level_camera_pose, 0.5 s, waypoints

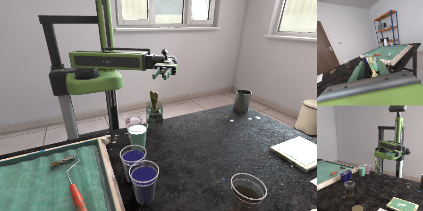R 6 232 834, -26 7 -96, -96 1 26, 42. Camera 445, 0 42 91, 100 0 0
R501558458474507404404501526042

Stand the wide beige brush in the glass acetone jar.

done
